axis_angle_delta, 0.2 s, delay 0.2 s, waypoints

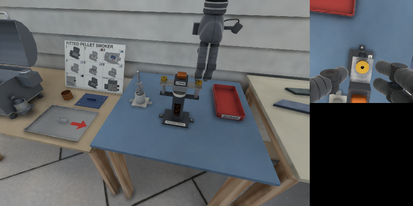R 623 50 257, 0 -1 -100, -97 -23 0, 40, tips 0 -32 177, 15 31 178, -15 30 178. Base. Camera 133 29 507, 70 28 -65, 37 -93 0

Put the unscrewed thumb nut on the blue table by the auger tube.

position: 0.0 0.0 -1.5; rotation: -0.02 0.08 1.00 0.3; gripper: 2.8; thumb: 0.0 0.6 0.0; index: 0.0 -0.5 0.0; middle: 0.0 -0.7 0.0
base: 0.0 0.0 0.0
